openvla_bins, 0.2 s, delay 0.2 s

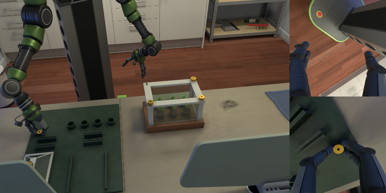R -478 159 1199, 3 78 63, -92 -23 33, 18, tips 0 -18 146, 12 17 147, -12 17 147. L -71 -170 1700, -29 65 70, -87 -48 9, 126, tips 0 75 145, 12 -74 147, -12 -74 147. Base. Camera 1640, -3 -78 -63

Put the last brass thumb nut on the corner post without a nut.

128 128 128 128 128 128 2 128 129 127 128 127 128 128 127 128 128 128 128 128 128 128 255 128 128 128 128 128 128 128 128 128 128 128 128
